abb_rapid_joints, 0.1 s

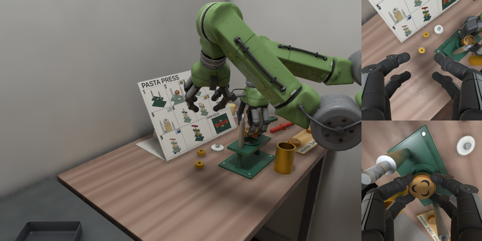R joints -33 10 56 38 48 -132 109, 503 72 124, -1 -1 -100, 89 -46 0, 26, tips 19 -20 146, 18 22 146, -18 20 146, -18 -19 146. L joints 23 -1 52 82 145 155 156, 544 270 259, 38 -34 -86, -67 -74 0, 38, tips 18 27 147, 18 -27 146, -18 -27 146, -18 27 146. Torso joints 752. Base. Camera 80 868 522, 63 -68 -39, -73 -68 0
T_ROB_R: MoveAbsJ [-32.7,10.1,56.0,37.9,48.0,-131.9,108.6], vmax, fine, tool0;
T_ROB_R: g_MoveTo 25.7;
T_ROB_R: Set_thumb [19.0,-20.0,145.9];
T_ROB_R: Set_index [18.4,21.7,145.8];
T_ROB_R: Set_middle [-18.4,20.2,145.7];
T_ROB_R: Set_ring [-18.4,-19.4,145.6];
T_ROB_L: MoveAbsJ [23.5,-0.7,51.6,82.4,145.0,155.2,156.3], vmax, fine, tool0;
T_ROB_L: g_MoveTo 38.4;
T_ROB_L: Set_thumb [18.4,27.3,146.8];
T_ROB_L: Set_index [18.4,-27.1,146.5];
T_ROB_L: Set_middle [-18.4,-27.1,146.5];
T_ROB_L: Set_ring [-18.4,27.1,146.5];
Set_torso [752.4];
Set_base [0.0,0.0,0.0];

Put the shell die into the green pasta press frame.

T_ROB_R: MoveAbsJ [-32.7,9.6,55.1,38.6,47.1,-130.4,107.5], vmax, fine, tool0;
T_ROB_R: g_MoveTo 10.9;
T_ROB_R: Set_thumb [18.1,-3.4,139.2];
T_ROB_R: Set_index [18.4,-2.1,135.9];
T_ROB_R: Set_middle [-18.4,-1.5,136.7];
T_ROB_R: Set_ring [-18.4,2.1,136.7];
T_ROB_L: MoveAbsJ [23.5,-0.8,51.7,82.5,144.9,155.3,156.3], vmax, fine, tool0;
T_ROB_L: g_MoveTo 38.6;
T_ROB_L: Set_index [18.4,-27.2,147.0];
T_ROB_L: Set_middle [-18.4,-27.2,147.0];
T_ROB_L: Set_ring [-18.4,27.2,147.0];
Set_base [0.1,0.1,0.0];
